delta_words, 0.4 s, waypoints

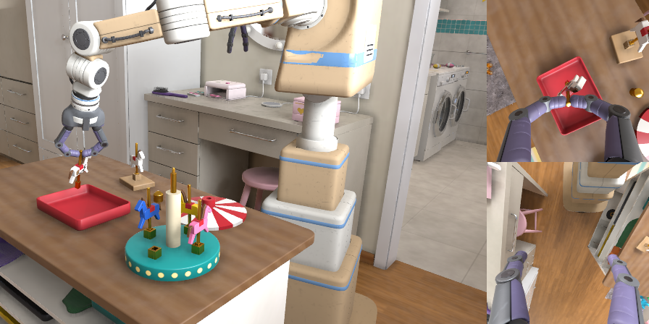R -15 84 1641, 0 100 0, -39 0 -92, 126, tips 0 -74 146, 0 74 147. L -380 328 1030, -23 93 30, 88 7 47, 3, tips 0 10 130, 0 -9 130. Base. Camera 1177, 2 30 95, 100 -5 0

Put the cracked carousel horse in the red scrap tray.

R near 1 tipaway 0 L left 5 down 29 away 7 tipaway 4 ccw 11 tipright 2 close 3t500496498i500506497 B501499500
